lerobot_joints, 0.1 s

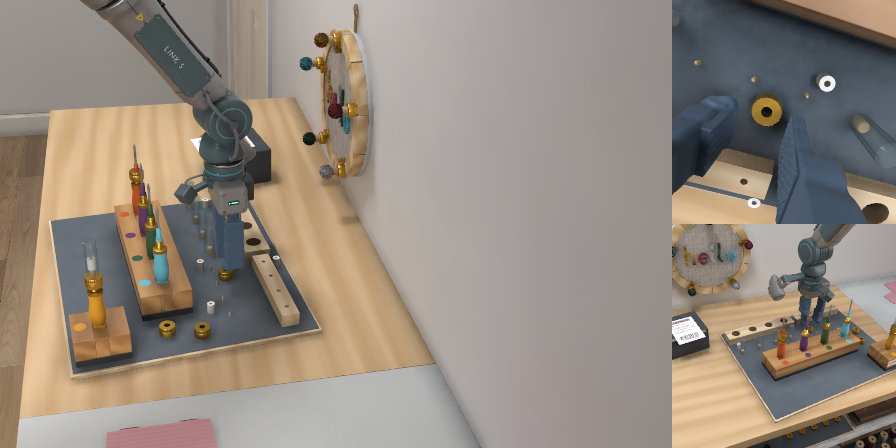R joints -22 54 90 -1 36 8, 595 224 50, 0 -1 -100, -25 97 -1, 34. Torso joints 249. Base. Camera 625 -999 822, 11 86 -51, 99 -10 4
{"j1.pos": -21.8, "j2.pos": 54.1, "j3.pos": 89.9, "j4.pos": -0.7, "j5.pos": 35.6, "j6.pos": 8.2, "grip.pos": 38, "t1.pos": 248.8, "forward.pos": 0.0, "left.pos": 0.0, "turn_left.pos": 0.0}

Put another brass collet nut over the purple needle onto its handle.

{"j1.pos": -21.6, "j2.pos": 54.1, "j3.pos": 90.0, "j4.pos": -0.1, "j5.pos": 35.4, "j6.pos": 7.4, "grip.pos": 38, "t1.pos": 248.8, "forward.pos": 0.0, "left.pos": 0.2, "turn_left.pos": 0.0}
